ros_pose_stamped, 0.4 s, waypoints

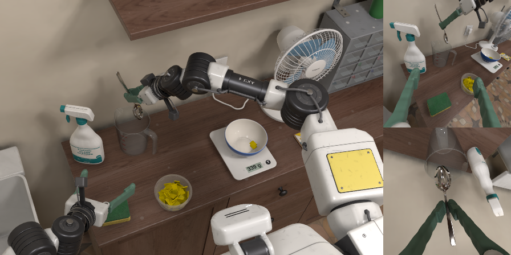R 845 -38 253, 61 36 -71, -52 85 -2, 6. L 583 128 237, 67 -58 -47, -66 -76 0, 124. Camera -59 254 1349, 52 -30 -80, -42 -91 7
right_pose: {position: {x: 0.8450, y: -0.0377, z: 0.2531}, orientation: {x: -0.253, y: 0.890, z: 0.096, w: 0.368}}
right_gripper: {position: 0.0058}
left_pose: {position: {x: 0.5831, y: 0.1284, z: 0.2372}, orientation: {x: 0.803, y: -0.299, z: 0.483, w: 0.181}}
left_gripper: {position: 0.1240}

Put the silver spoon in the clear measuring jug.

right_pose: {position: {x: 0.8583, y: -0.0211, z: 0.2518}, orientation: {x: -0.240, y: 0.896, z: 0.096, w: 0.361}}
right_gripper: {position: 0.0002}
left_pose: {position: {x: 0.5827, y: 0.1284, z: 0.2372}, orientation: {x: 0.802, y: -0.300, z: 0.484, w: 0.181}}
